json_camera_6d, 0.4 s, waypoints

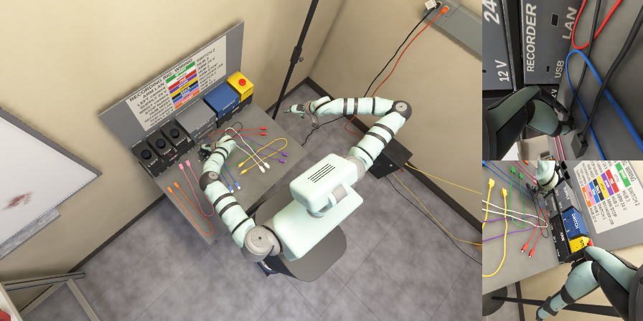R 269 -236 1282, 2 10 99, -95 -30 5, 61, tips 13 -11 103, 13 89 104, 5 37 63. L -210 -18 1373, -40 70 59, 79 59 -16, 6, tips 12 -26 105, 13 -53 106, 5 -36 62. Base. Camera 1304, 6 -34 -94
{"right": {"position": [0.269, -0.236, 1.282], "rotation": [-0.308, 0.947, -0.093, -0.951, -0.305, 0.053], "gripper": 0.061, "thumb": [0.013, -0.011, 0.103], "index": [0.013, 0.089, 0.104], "middle": [0.005, 0.037, 0.063]}, "left": {"position": [-0.210, -0.018, 1.373], "rotation": [0.459, -0.400, 0.793, 0.793, 0.586, -0.163], "gripper": 0.006, "thumb": [0.012, -0.026, 0.105], "index": [0.013, -0.053, 0.106], "middle": [0.005, -0.036, 0.062]}, "base": [0.000, 0.000, 0.000]}

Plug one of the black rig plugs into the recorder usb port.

{"right": {"position": [0.268, -0.236, 1.282], "rotation": [-0.309, 0.947, -0.093, -0.951, -0.305, 0.052], "gripper": 0.061, "thumb": [0.013, -0.010, 0.103], "index": [0.013, 0.089, 0.104], "middle": [0.005, 0.037, 0.063]}, "left": {"position": [-0.211, -0.018, 1.373], "rotation": [0.459, -0.400, 0.793, 0.793, 0.587, -0.163], "gripper": 0.000, "thumb": [0.013, -0.034, 0.103], "index": [0.014, -0.044, 0.103], "middle": [0.005, -0.036, 0.059]}, "base": [0.000, 0.000, 0.000]}
